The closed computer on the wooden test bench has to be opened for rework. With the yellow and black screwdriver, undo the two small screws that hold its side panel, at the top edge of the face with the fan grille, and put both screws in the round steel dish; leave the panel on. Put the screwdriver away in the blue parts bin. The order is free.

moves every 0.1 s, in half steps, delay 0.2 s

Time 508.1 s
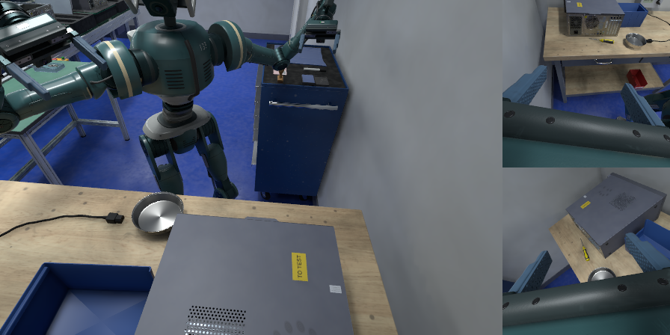C542 R419555366577551461449512415110e337591394 L559580494477545414406511531110e535614569

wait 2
R502502498
R504506494502500500500
R505508492504502498500
R509512487506502498500
R513516485508502497500e508510494
R515518483508504497500e509514491
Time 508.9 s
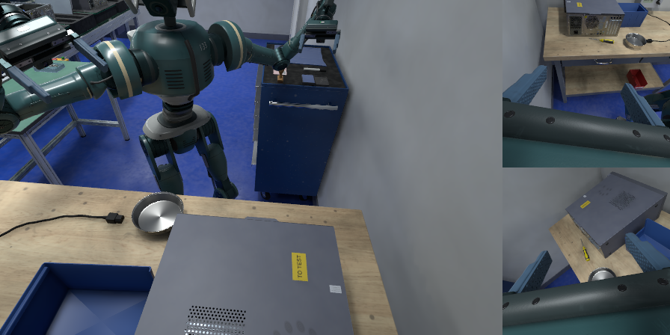C542 R420556365577551462449514415110e338592394 L559580494477545414406511531110e535614569

R519522481510504497500e509514491
R523526479512502497500e513514489
R525528476512504497500e513518489
R529534476512504497500e513514491
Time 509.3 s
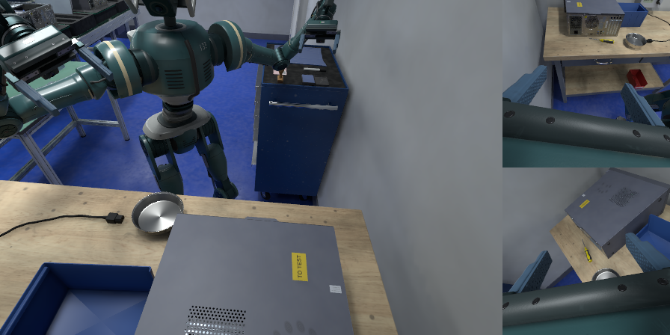C542 R424561361577552464447521418110e340594391 L559580494477545414406511531110e535615569

R537538478512502497500e515518489
R541540477514502497500e523518485
R545542479514504497500e523518485
R549546483512504499500e525516484
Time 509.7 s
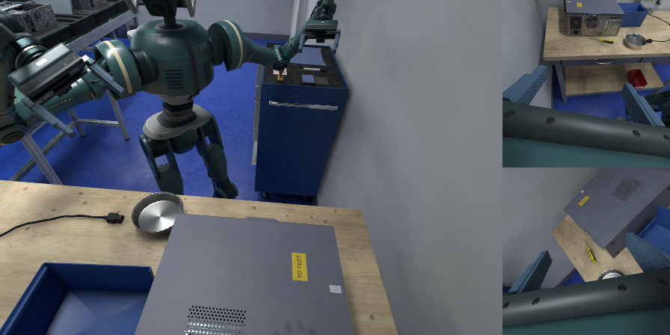C542 R431569356578554467446530421110e344598389 L559580494477545414406511531110e535614569

R555550486512502499500e527516484
R559550490512500499500e527514484
R564554494512500501500e531512482
R566556500512498503500e537510480
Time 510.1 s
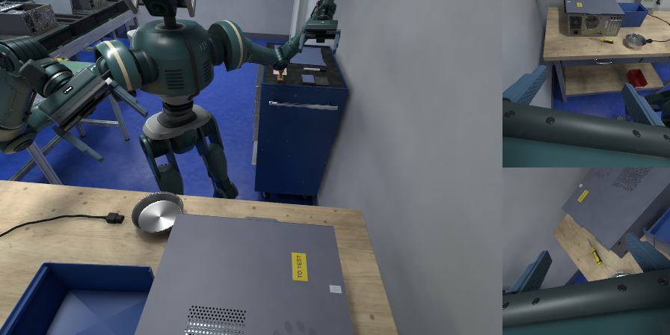C542 R443580352577556471445538426110e350601385 L559580494477545414406511531110e535614569

R568556506510498505500e539508479
R571556510506498506500e535506482
R573558515504496506500e537500482
R571560519504496506500e541496481
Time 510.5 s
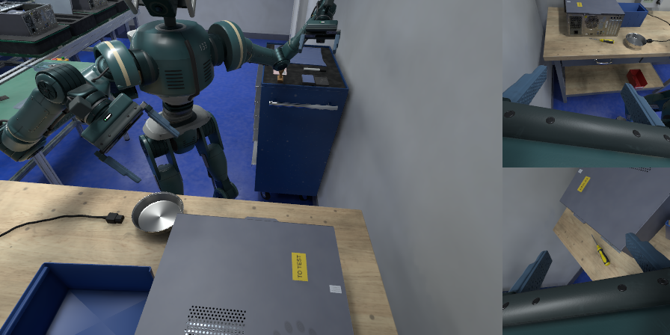C542 R458592353576561477444542428110e358603381 L559580494477545414406511531110e535614569

R570560524503496508500e543492481
R566558528501496510500e539494483
R562558530499494510500e541488483
R558560530497494510500e539488485
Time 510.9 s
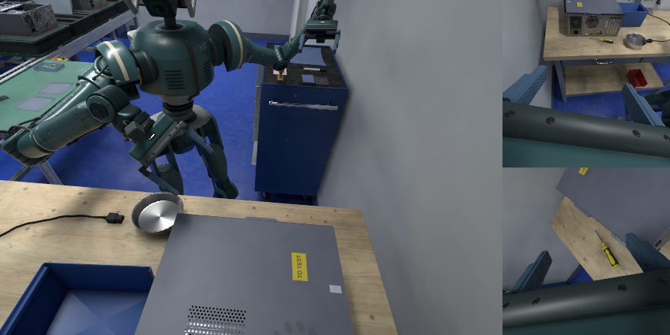C542 R474606358573566481444540427110e368602376 L559580494477545414406511531110e535614569

R552560531495494510500e541486487
R544558531493494512500e537478488
R538558528491494513500e533474488
R532556526491492511500e538476492
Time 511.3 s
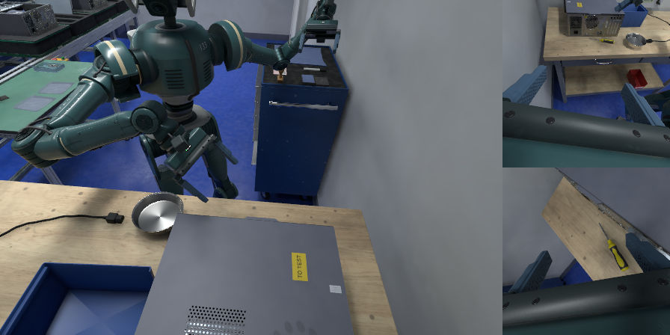C542 R486619365568572482445533424110e377598373 L559580494477545414406511531110e535614569

R525554522491492511500e532474492
R519552519489494513500e530474492
R513550513487494513500e534478496
R509546509487494511500e526472496
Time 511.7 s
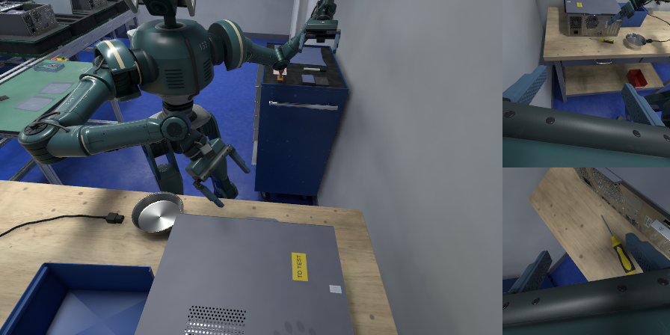C542 R493633371561577480447520418110e385593371 L559580494477545414406511531110e535615569

R502544506489494511500e522470497
R500540502489496511500e524478498
R498534498489496509500e522476499 Le500496500
R494532494489496509500e520474501
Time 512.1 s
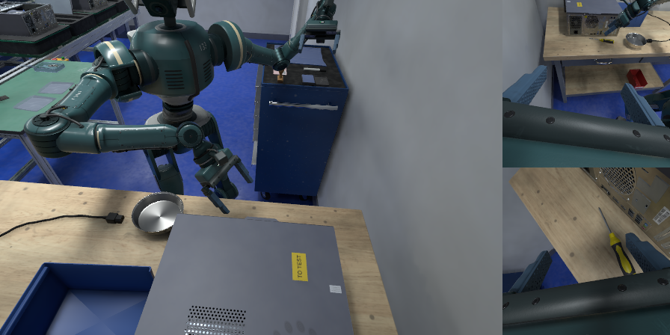C542 R494642372556579475449509414110e391587371 L559580494477545414406511531110e535614569

R492528493489496509500e516476501
R494524492490496507500e514482501
R494520492492498506500e512486501
R492516493494498506500e510484501
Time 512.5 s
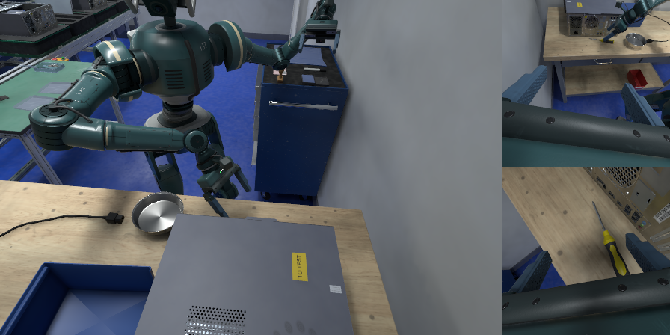C542 R493649371552580470452498412110e394582371 L559580494477545414406511531110e535614569

R492512493494498504500e508488501
R496508494496498502500e506488502
R496506498498500502500
R498502498498500502500
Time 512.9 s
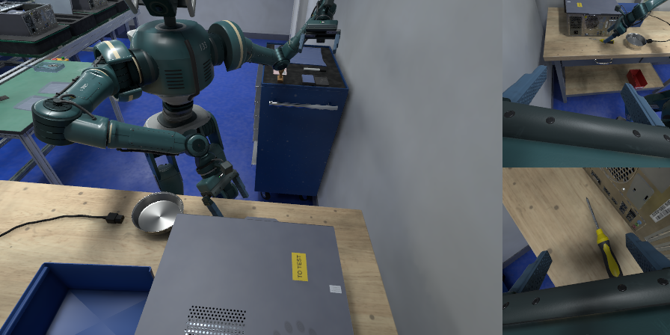C542 R491652369549580467453493412110e396579371 L559580494477545414406511531110e535614569

hold
hold
R501510488500500500460
R500520476500500500460
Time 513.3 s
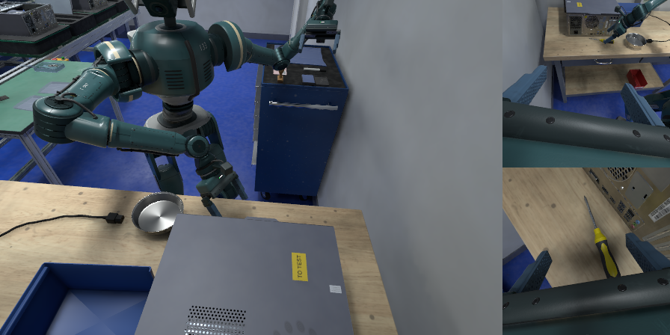C542 R491652369549581466454491412110e396579371 L559580494477545414406511531110e535614569

R500526470500500500460
R502526470
R502526476500498500500
R501526484500498500460
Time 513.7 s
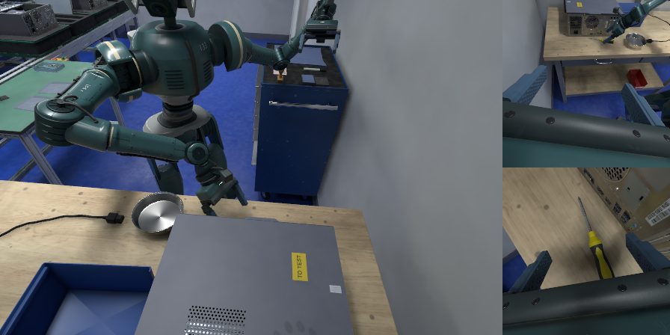C542 R491657364549581466454491412108e396582371 L559580494477545414406511531110e535614569

R499526490500500498460
R500524496500500498463
R500522498500500500500
R500520500
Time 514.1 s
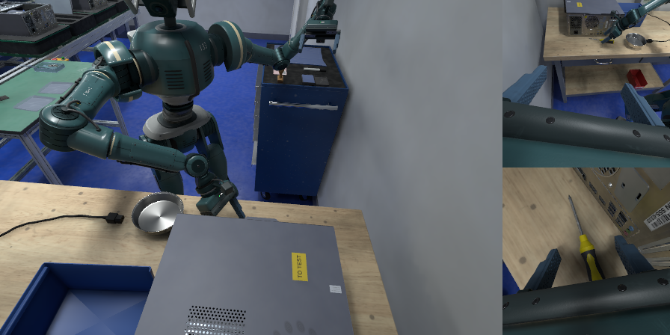C542 R491663361549580467455491411072e397585371 L559580494477545414406511531110e535614569

R500512500
hold
hold
R500500500500500500460
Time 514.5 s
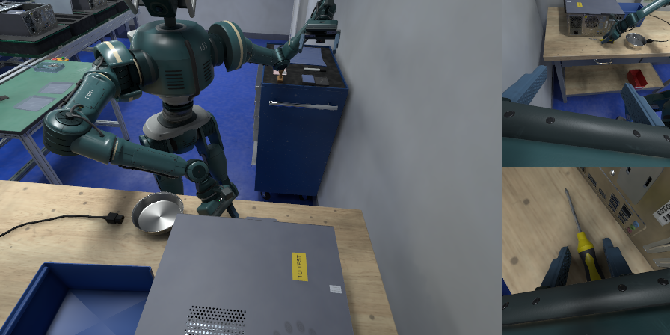C542 R491666361549581467455491411048e397587371 L559580494477545414406511531110e535614569

R500500500500500500460e504492500
R500500500500500500460
R502498500500500500463
hold
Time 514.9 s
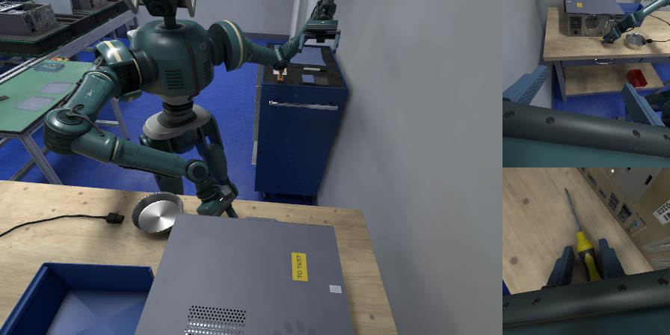C542 R491666361549580467454491411028e398586371 L559580494477545414406511531110e535614569

R500500500
hold
hold
R501480508 L495492478492504499496
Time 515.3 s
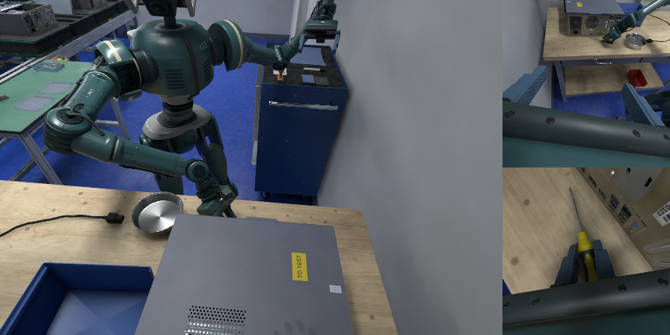C542 R491666361549581467454491411022e398586371 L559580494477545414406511531110e535614569

R499458516502502500500 L487482453484510497488
R494438528506516502500 L479472425476516496500
R488430539510534503500 L472468406470520494490
R483436543512548503500e520464505 L463474392466518500500
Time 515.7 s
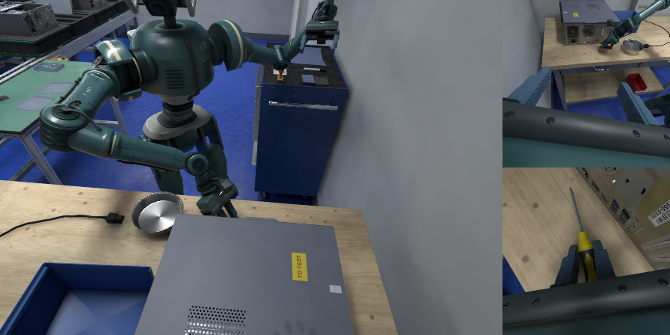C542 R491658364547581466450493414022e397582371 L556577485471536411408517537098e536613568

R477448546516558505500e530468506 L455484387466516508491
R477458544516562505500e532474506 L445502389471512518500
R478464539516564503500e537480508 L439518394476504526495
R480470535516564503500e537484508 L434538404482498537500
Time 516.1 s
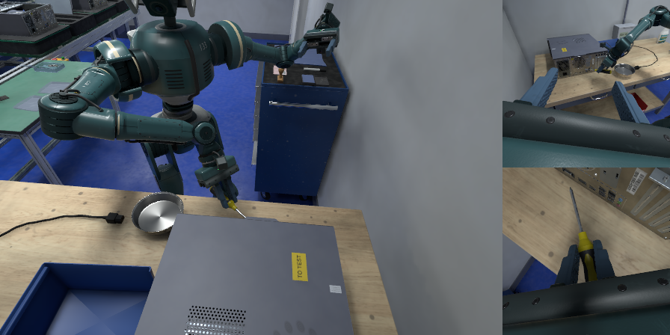C542 R486646374529587459420500441022e402576372 L546574460459513410412521543080e541611563

R480476531516562503500e535488508 L431554416491494547497
R482482529516562503500e533490508 L429568428497490552500e482538495
R482484529516562503500 L428580438504488556497
R484484527514558503500 L430586444508486560500
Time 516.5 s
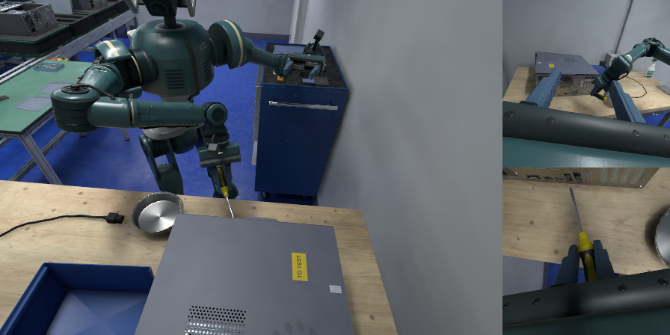C542 R482640381508592461401503485022e409573374 L530585442462493408408494539072e539620559

R487488523512550501500 L433586448510486559497
R491492517510536501500 L439574456509488550500
R495494510506522502500 L448560465507492540500
R496496506504514500500 L454556469506492534497
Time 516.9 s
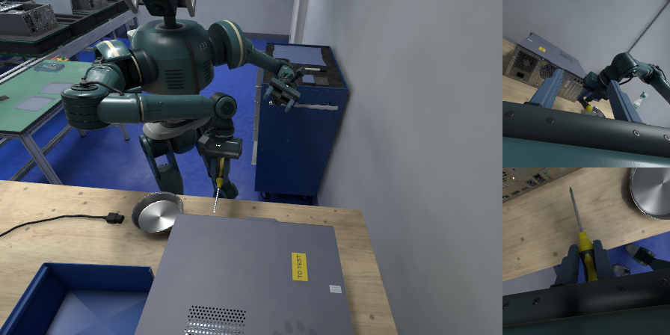C542 R479637386494595470403501523022e413573375 L516602431476485404416454528066e539621557

R498498504502508500500 L445560461510494523500e521510445
L433568452516498507500e521516426
L429566450521504485500e531496414
L433552456524510460500e540464409
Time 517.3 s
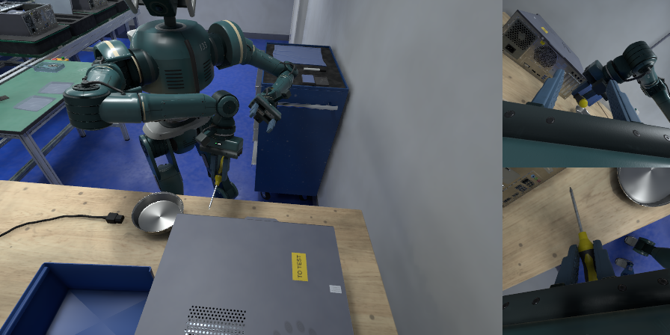C542 R478637387491596472404500530022e414573375 L503616422482489402424438521063e544624544

L442536464525516444500e544434411
L454524473522518438500e543410415
L467516480518516443500e533402420
L475510486515516447500
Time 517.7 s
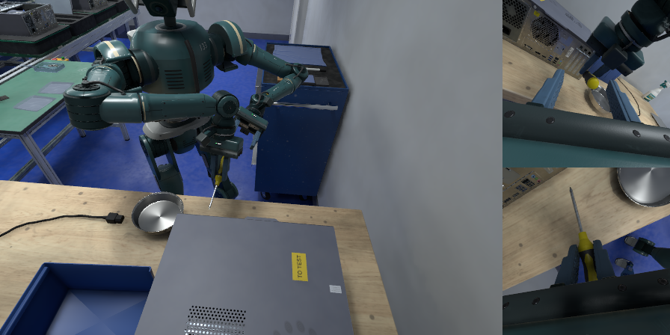C542 R479637387491595472404500529022e414573375 L491625414473514405408467521063e552612525

L481506489511514455500
L489504491510510467500
L494502494507506480500
hold
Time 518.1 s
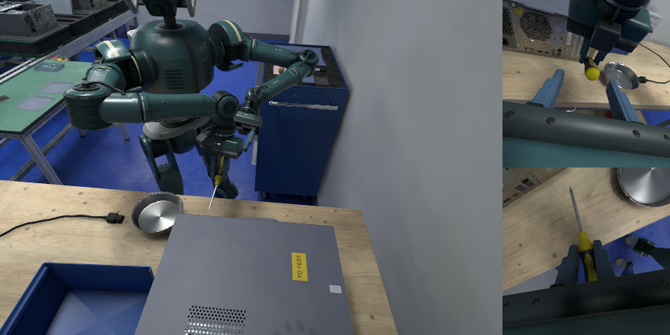C542 R478637387491595472404500529022e414573375 L487627411472532410404497529063e555594512

hold
hold
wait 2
L489504485500494500481
L478510467502490500500
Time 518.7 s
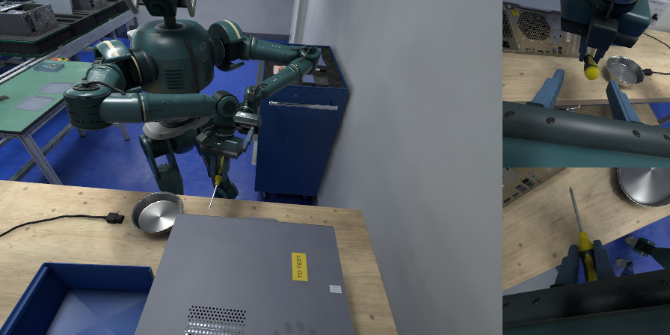C542 R479637387491596472404500529022e414573375 L486627411472534410405500530063e555592511

L475516457502490502500
L479518455500492502500
L485518457500494500500
L489516459500498500460
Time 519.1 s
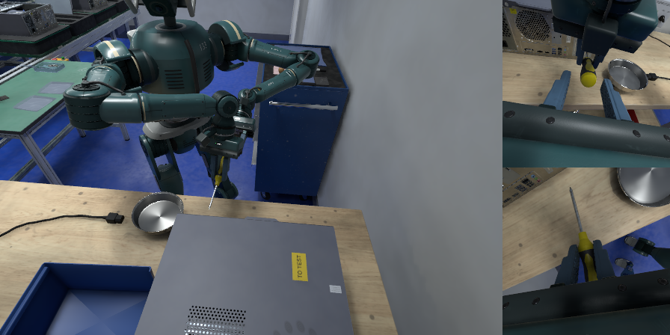C542 R478637387491596472404500529022e414573375 L482630404478535409403499524044e552596498

L492514462500500500460
L492512470500500500465
L497506482
hold
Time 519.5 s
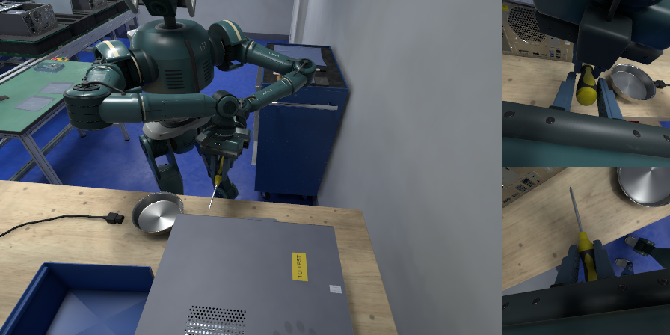C542 R478637386491595471404500530022e413573375 L480633395479535409402500522026e549599491

hold
R502498506502500500524 L500500496
R500500500500500500500 L498500498
L498498500
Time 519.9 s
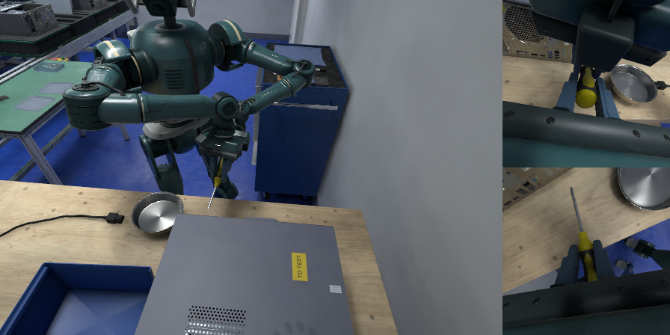C542 R478637386491595471404500529025e413573375 L479633395479535409403500522025e548599491

R498498498
R500480504
R500460506500498500500
R492448501500482500500 L500500500
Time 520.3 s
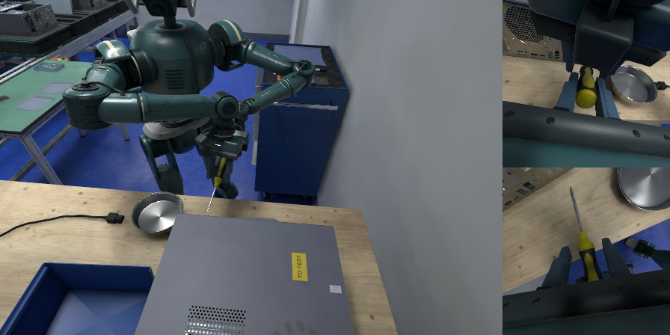C542 R478634386491595471404500529046e413572375 L479633394479535409402500522025e548599491

R477448491500464500500 L504500500
R464466476498450498500 L522498495494498500500
R458490465498442498500 L547496489488496503500
R458500463498438500500e409506492 L577496483484494503500
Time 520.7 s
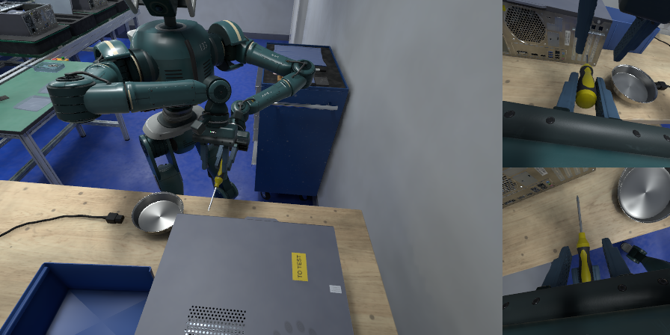C542 R474625383499595469400501505046e404568374 L481633394480533408402500521025e549600492

R458500463498438500500 L599494480480492501500
R458500465498438498500 L611492479476490502500
R456500465496436498500 L615492479474490502500
R456500465496436498500 L611494479474490500500
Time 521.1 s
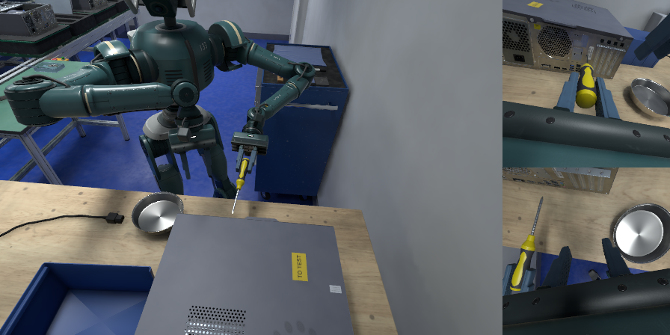C542 R464625375515594471409501459046e383571373 L501632389485519403401501516025e551608504

R456500467498436496503 L601496482478490499500
R456502467498436496500 L579498487484492499500
R456502469498436494504 L552498493488494499500
R456500471498438494500 L526498496
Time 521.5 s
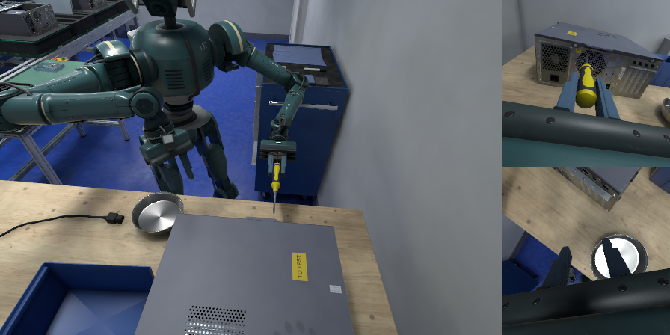C542 R454625367530593480439502421049e362577377 L523631385491503400400503509025e547622512

R456498471497438492500
R456498471497436492500
R454500471497436492504
R454500473497436490500 L500500500
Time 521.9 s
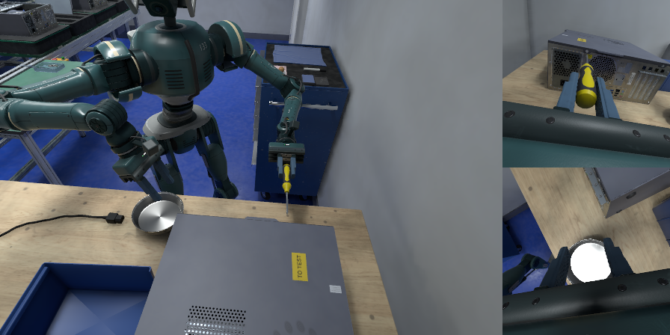C542 R444625361541591496483503402050e349582384 L526630384492500400400503508025e545625513

R454500475497438490500
R456500477497440490500
R461500478499446492500
R469500482500458494500e508494497
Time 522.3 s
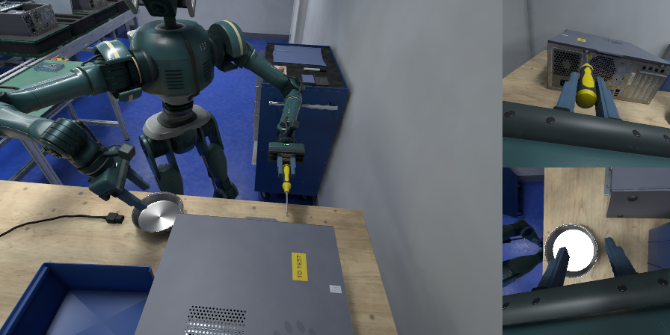C542 R434625355545588516530502405054e345584386 L526630384492500400400503508025e545625513

R479500487498470496503
R490500495498484498500
R496502498
hold
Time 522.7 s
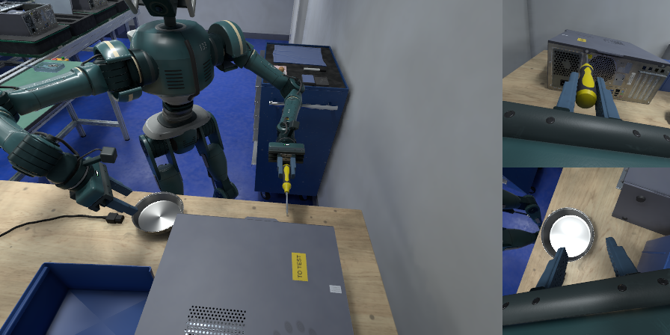C542 R429625352543586526551500414057e347583386 L526630384492500400400503508025e545625513

hold
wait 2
L497498488
L497496478500498500500
L498496474
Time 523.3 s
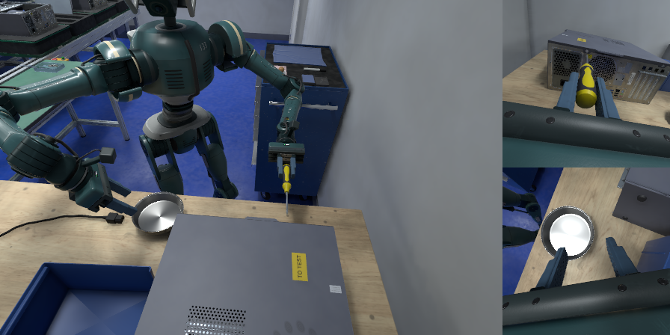C542 R429625352543587526551500414057e347583386 L526630383492500400400503508025e545625512

L499498478
L499500482
L497500484
L499500488
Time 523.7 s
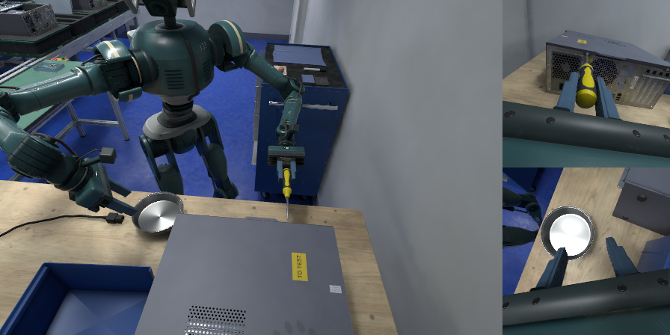C542 R429625352543587526551500414057e347583386 L525630378493500400400503507025e544625507

L499498490
hold
hold
L500500494
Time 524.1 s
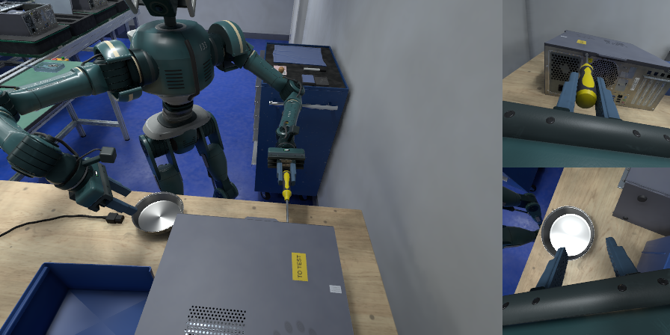C542 R429625352543587526551500414057e347583386 L525630377493500400400503507025e544624505

hold
hold
L500500494503498548500
L500500494506498598500
L500500494507500614500
